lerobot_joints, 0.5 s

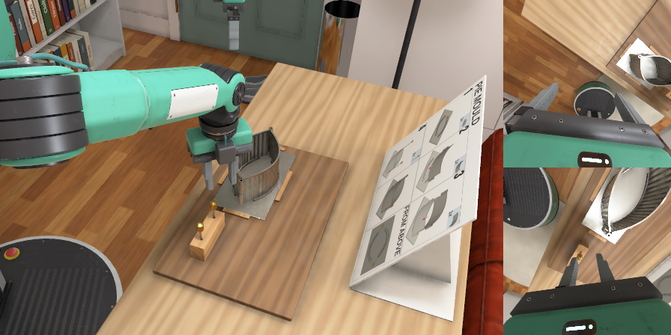R joints 117 31 -127 102 -71 65 132, 587 -146 937, 1 -2 -100, 95 30 1, 36. L joints 100 40 -87 93 97 -100 54, 621 231 1049, 0 0 -100, 0 -100 0, 110. Torso joints 583. Camera 585 -865 1637, 6 73 -68, 100 -6 3
{"right_j1.pos": 116.9, "right_j2.pos": 31.3, "right_j3.pos": -126.9, "right_j4.pos": 101.9, "right_j5.pos": -71.3, "right_j6.pos": 64.8, "right_j7.pos": 131.8, "right_grip.pos": 33, "left_j1.pos": 99.8, "left_j2.pos": 39.7, "left_j3.pos": -86.5, "left_j4.pos": 93.0, "left_j5.pos": 97.2, "left_j6.pos": -99.9, "left_j7.pos": 54.2, "left_grip.pos": 100, "t1.pos": 583.4}

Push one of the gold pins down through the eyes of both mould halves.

{"right_j1.pos": 116.4, "right_j2.pos": 34.2, "right_j3.pos": -127.3, "right_j4.pos": 105.4, "right_j5.pos": -73.6, "right_j6.pos": 64.4, "right_j7.pos": 129.6, "right_grip.pos": 33, "left_j1.pos": 99.8, "left_j2.pos": 39.7, "left_j3.pos": -86.6, "left_j4.pos": 93.0, "left_j5.pos": 97.2, "left_j6.pos": -99.9, "left_j7.pos": 54.2, "left_grip.pos": 100, "t1.pos": 583.4}
